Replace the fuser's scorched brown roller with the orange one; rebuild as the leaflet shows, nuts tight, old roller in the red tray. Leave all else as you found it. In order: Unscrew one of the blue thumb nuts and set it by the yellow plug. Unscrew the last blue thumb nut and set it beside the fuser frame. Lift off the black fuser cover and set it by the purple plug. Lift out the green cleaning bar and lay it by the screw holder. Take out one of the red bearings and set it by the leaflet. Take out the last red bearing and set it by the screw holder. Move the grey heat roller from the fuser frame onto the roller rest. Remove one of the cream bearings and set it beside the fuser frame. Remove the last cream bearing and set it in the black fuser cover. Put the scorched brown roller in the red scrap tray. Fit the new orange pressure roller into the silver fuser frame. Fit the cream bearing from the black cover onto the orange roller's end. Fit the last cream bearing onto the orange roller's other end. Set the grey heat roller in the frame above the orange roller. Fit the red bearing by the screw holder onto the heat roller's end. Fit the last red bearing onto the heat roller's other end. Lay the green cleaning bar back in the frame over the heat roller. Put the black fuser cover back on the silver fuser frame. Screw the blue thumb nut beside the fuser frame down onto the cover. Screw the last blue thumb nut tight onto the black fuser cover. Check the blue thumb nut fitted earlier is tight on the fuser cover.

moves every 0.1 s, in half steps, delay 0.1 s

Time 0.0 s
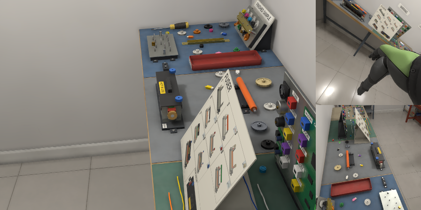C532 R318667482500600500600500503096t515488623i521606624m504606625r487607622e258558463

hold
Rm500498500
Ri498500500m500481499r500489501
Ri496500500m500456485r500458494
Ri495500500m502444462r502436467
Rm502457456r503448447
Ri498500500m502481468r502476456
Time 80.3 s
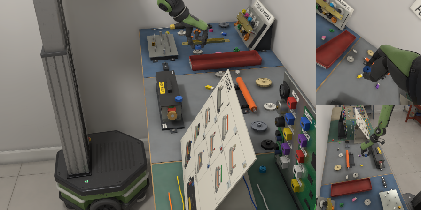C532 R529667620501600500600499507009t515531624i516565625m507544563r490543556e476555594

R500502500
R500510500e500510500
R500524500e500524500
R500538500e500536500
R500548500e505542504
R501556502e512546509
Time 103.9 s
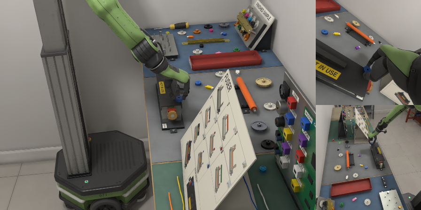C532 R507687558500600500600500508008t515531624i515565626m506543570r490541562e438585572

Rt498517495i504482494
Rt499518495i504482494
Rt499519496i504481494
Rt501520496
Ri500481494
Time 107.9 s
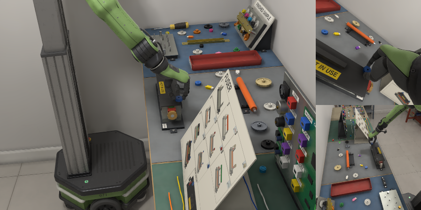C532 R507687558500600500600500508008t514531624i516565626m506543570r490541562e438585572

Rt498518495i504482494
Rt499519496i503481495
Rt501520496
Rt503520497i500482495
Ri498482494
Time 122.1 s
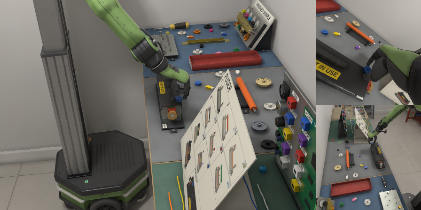C532 R507687558500600500600500508015t514527625i516570626m507544570r490541563e438585572

Rt501515497i502484497
Rt498513497
Rt497513497i503486497
Rt497514497i504486496
Rt497515496i505485495
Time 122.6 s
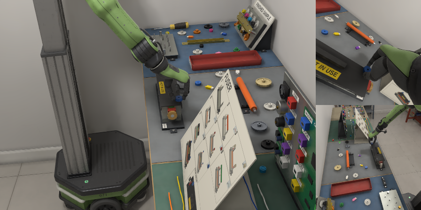C532 R507687558500600500600500507009t514531624i515566626m507544570r490541563e438585572

Rt497516496i504485495
Rt498517496i504485495
Rt500518497i503485496
Rt501518497i502484496
hold
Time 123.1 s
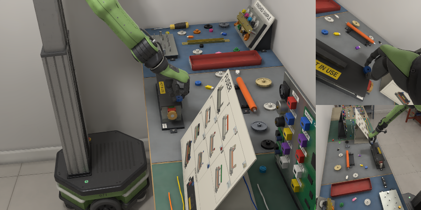C532 R507687558500600500600500507004t505534625i525562626m507544570r490541563e438585572

Rt496502500i503499500
Rt495499500i504503500
Rt497497500i503504500
Rt502495500i498506500
Rt510492500i491508500
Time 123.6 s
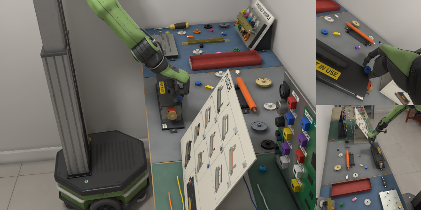C532 R507687558500600500600500507003t499535624i531562626m507544570r490541563e438585572

Rt515492500i485507500
Rt514496500i487503500
Rt509502499i493497499
Rt504510498i499489498
Rt501515496i501485497
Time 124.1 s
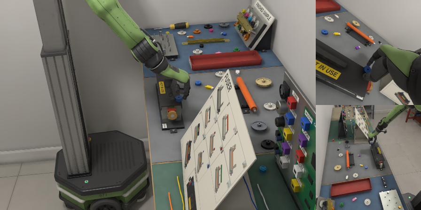C532 R507687558500600500600500508013t515528625i515569626m507544570r490541563e438585572

Rt498514497i502486497
Rt497513497i502486497
Rt497514497i503486497
Rt497514496i504486496
Rt497516496i505485496
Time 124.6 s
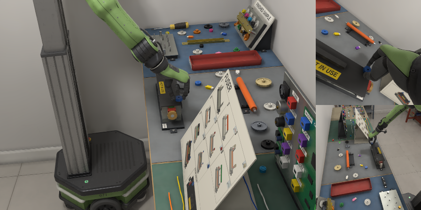C532 R507687558500600500600500508009t514531625i516565626m507544570r490541563e438585572

Rt497517496
Rt498518497i503485496
Rt500518497i501485496
Ri501485496
Rt497503500i504498500
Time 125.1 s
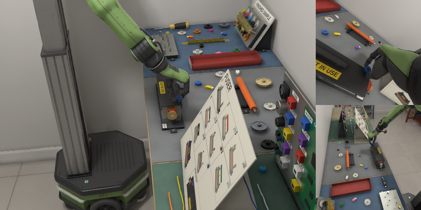C532 R507687558500600500600500507004t504534625i525562626m507544570r490541563e438585572

Rt496500500i505501500
Rt495499500i504503500
Rt499497500i500505500
Rt507493500i494507500
Rt514492500i487508500
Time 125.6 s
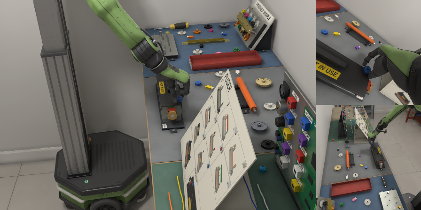C532 R507687558500600500600500507004t498534625i531562626m507544570r490541563e438585572

Rt516493500i486506500
Rt511499499i490500500
Rt505507498i496492499
Rt502514497i501485497
Rt501515497i502485497
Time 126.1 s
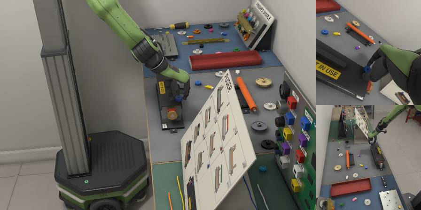C532 R507687558500600500600500508012t516529624i515568626m507544570r490541563e438585572

Rt497513497
Rt497513496i503486496
Rt496514496i504486496
Rt497515496i505485495
Rt497516497i504485496
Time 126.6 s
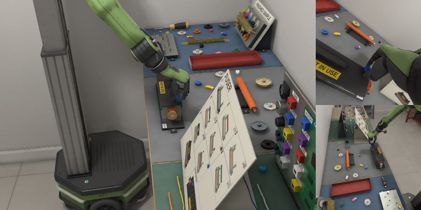C532 R507687558500600500600500507009t513531624i517565626m507544570r490541563e438585572

Rt498517497i503485496
Rt500518497i502485496
Ri501485496
Rt503517497i499485496
Rt496501500i504500500
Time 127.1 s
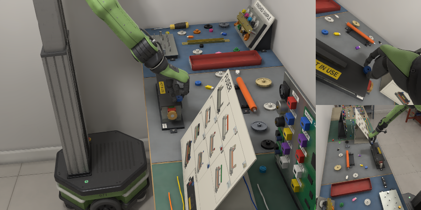C532 R507687558500600500600500507002t504535625i526561626m507544570r490541563e438585572

Rt495499500i505503500
Rt497497500i503504500
Rt503494500i496507500
Rt511492500i489508500
Rt516493500i485507500
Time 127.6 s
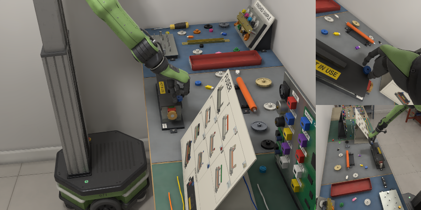C532 R507687558500600500600500507005t499534625i530563626m507544570r490541563e438585572

Rt513497500i488502500
Rt508504499i494495499
Rt503511497i499488498
Rt502515496i502484497
Rt498514497i502486497
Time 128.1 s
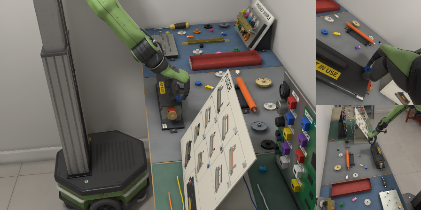C532 R507687558500600500600500508010t516530624i515566625m507544570r490541563e438585572

Rt497513497
Rt496514497i503486496
Rt497515496i505486496
Rt497516496i505485496
Rt498517496i505485495
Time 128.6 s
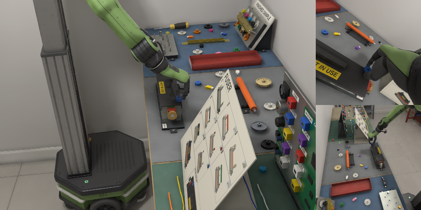C532 R507687558500600500600500507009t512531625i517565626m507544570r490541563e438585572

Rt499517497i503484496
Rt500518497i501484496
Ri499485496
Rt497503500i503499500
Rt495500500i504502500
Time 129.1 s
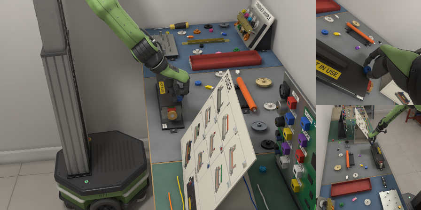C532 R507687558500600500600500507002t503535625i527560626m507544570r490541563e438585572

Rt496498500i504503500
Rt500496500i499505500
Rt508493500i492508500
Rt515492500i486508500
Rt515494500i486505500
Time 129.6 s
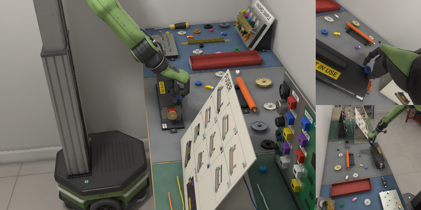C532 R507687558500600500600500508007t501532625i528565626m507544570r490541563e438585572

Rt510500499i491498499
Rt505509498i498490498
Rt502515496i502485497
Rt498514497i502485497
Ri502486497
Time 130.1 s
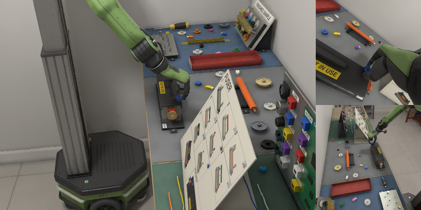C532 R507687558500600500600500508009t516531624i515566625m507544570r490541563e438585572

Rt497513497i503486497
Rt497514496i504486496
Rt497515496i505485496
Rt497517497i504485496
Rt498517497i503485496
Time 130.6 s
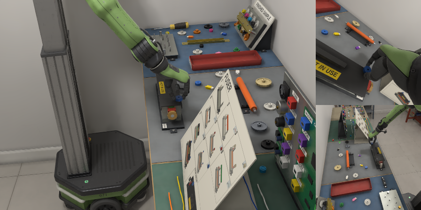C532 R507687558500600500600500507008t511531624i519565626m507544570r490541563e438585572

Rt500518497i502485496
Rt502518497i501485496
Rt497504500i504497500
Rt496501500i504500500
Rt495499500i504503500
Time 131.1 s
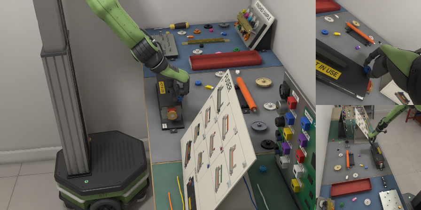C532 R507687558500600500600500507001t502536625i528560626m507544570r490541563e438585572

Rt498497499i501504499
Rt505494500i495507500
Rt513492500i489508500
Rt516493500i485506500
Rt512498499i489501500
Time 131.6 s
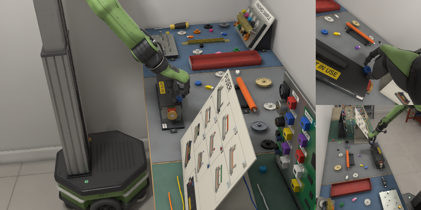C532 R507687558500600500600500508010t504530625i525567626m507544570r490541563e438585572

Rt507505498i495494499
Rt502513497i500487498
Rt501515497i502484497
Rt497513497
Rt497513497i503486496
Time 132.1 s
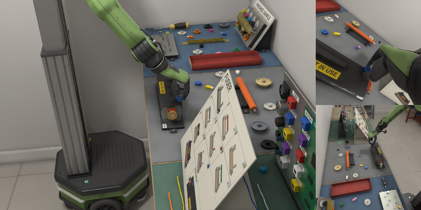C532 R507687558500600500600500508009t516531624i515566626m507544570r490541563e438585572

Rt497514497i504486496
Rt497515497i505485496
Rt497516497i504485496
Rt498517496i504485495
Rt499518497i502484496
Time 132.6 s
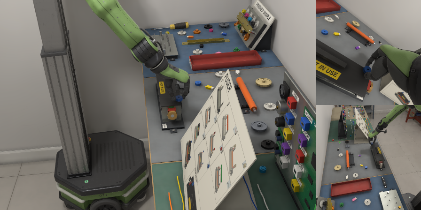C532 R507687558500600500600500507008t510532625i520564626m507544570r490541563e438585572

Ri501484496
Rt503517497
Rt497502500i504499500
Rt495499500i505502500
Rt497498500i504504500
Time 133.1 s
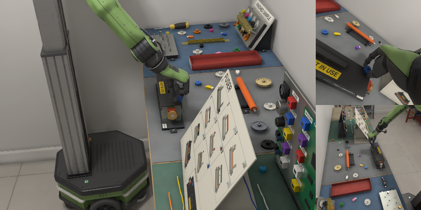C532 R507686558500600500600500507001t502536625i528560626m507544570r490541563e438585572

Rt502495500i498506500
Rt510493500i491508500
Rt515492500i485507500
Rt514496499i487504499
Rt509502499i493497499
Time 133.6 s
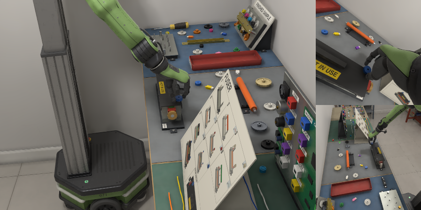C532 R507687558500600500600500508012t508529625i522569626m507544570r490541563e438585572

Rt504510498i499489498
Rt501515497i501485498
Rt498514497i502486497
Rt497513497i502486497
Rt497514496i503486496
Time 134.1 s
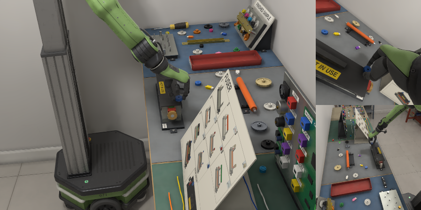C532 R507687558500600500600500508009t516531625i515566626m507544570r490541563e438585572

Rt497514496i504485496
Rt497516496i505485496
Rt497517497i504485496
Rt498517497i503484496
Rt500518497i501484496
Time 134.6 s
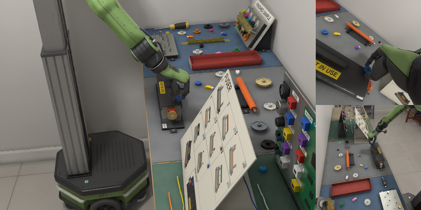C532 R507687558500600500600500507007t509532625i522564626m507544570r490541563e438585572

Ri500485496
Rt497503500i504498500
Rt496501500i505501500
Rt495499500i504503500
Rt499497499i500505499
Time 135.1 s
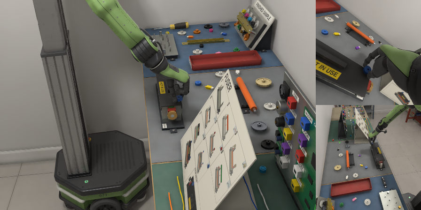C532 R507687558500600500600500507002t501535625i529560626m507544570r490541563e438585572

Rt507493500i494508500
Rt514492500i487508500
Rt516493500i486506500
Rt511499499i490500499
Rt505507498i496492498
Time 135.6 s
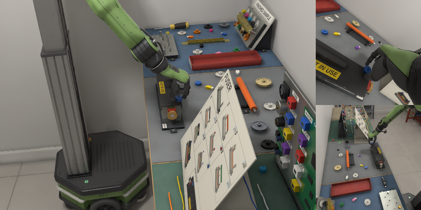C532 R507687558500600500600500508014t511528625i519570626m507544570r490541563e438585572

Rt502514497i501486498
Rt501515497i502485497
Rt497513497i502486497
Rt497513497i503486497
Rt496514496
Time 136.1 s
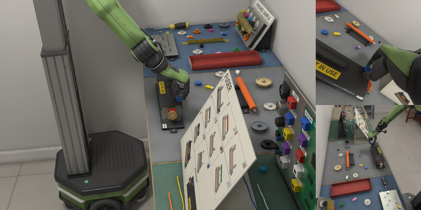C532 R507687558500600500600500508009t515531624i515566626m507544570r490541563e438585572

Rt496515496i504485496
Rt497516496i504485495
Rt498517497i504485496
Rt499518497i503484496
Rt501518497i501485496
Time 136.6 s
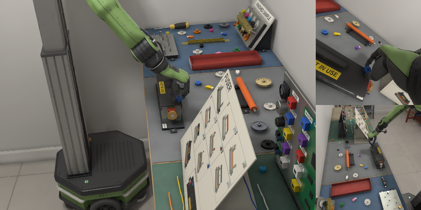C532 R507687558500600500600500507007t508532624i522563626m507544570r490541563e438585572

Ri499485496
Rt496502500i504500500
Rt495499500i505502500
Rt497497500i503504500
Rt503494500i497507500
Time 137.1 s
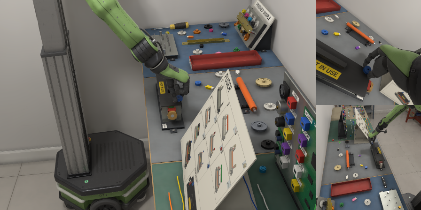C532 R507687558500600500600500507002t500535625i529560626m507544570r490541563e438585572

Rt511492500i489508500
Rt516493500i485507500
Rt514497500i488503500
Rt508504499i494496499
Rt503512498i500488498
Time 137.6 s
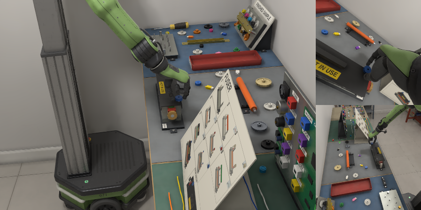C532 R507687558500600500600500508014t514527625i516570626m507544570r490541563e438585572

Rt501515496i502484497
Rt497513497i502486497
Rt497513496i502486496
Rt496514496i503486496
Rt497515496i504486496
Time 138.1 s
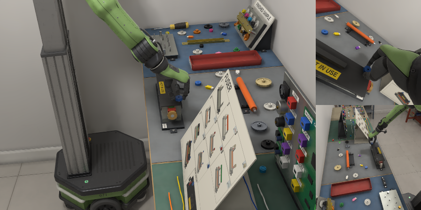C532 R507687558500600500600500508009t515531625i515566626m507544570r490541563e438585572

Rt497516496i505485496
Rt498517497i505485496
Rt499518497i504484496
Rt500518497i501484496
Ri499485496
